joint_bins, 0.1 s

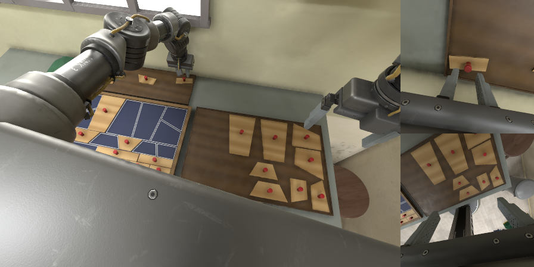R joints 132 32 -115 139 -62 22 -160, 370 -210 361, 0 0 -100, -8 -100 0, 110. L joints 77 11 -111 28 -56 8 120, 716 291 58, 21 2 -98, -10 99 0, 33. Torso joints 827. Base. Camera 111 19 703, 44 14 -89, 30 -96 0

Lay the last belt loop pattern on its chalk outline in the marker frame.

128 128 128 128 128 128 128 255 128 128 128 128 128 128 128 76 128 128 128 128
